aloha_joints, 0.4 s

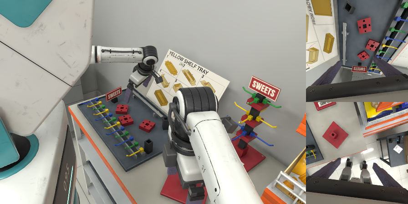R joints 103 7 -82 95 -76 98 -90, 371 36 276, 0 0 -100, 0 -100 0, 128. L joints 56 87 -59 88 65 -96 -46, 340 673 153, -16 40 -90, -72 -67 -17, 128. Torso joints 389. Base. Camera 239 -262 763, 16 80 -58, 99 -17 4
[0.979, 1.521, -1.036, 1.530, 1.130, -1.682, -0.794, 1.00, 1.804, 0.127, -1.434, 1.663, -1.324, 1.712, -1.572, 1.00, 0.389, 0.000, 0.000, 0.000]

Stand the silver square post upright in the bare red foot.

[1.559, 1.466, -1.682, 1.413, 0.993, -1.692, -1.038, 1.00, 1.815, 0.128, -1.439, 1.661, -1.313, 1.706, -1.575, 1.00, 0.387, 0.000, 0.000, 0.000]
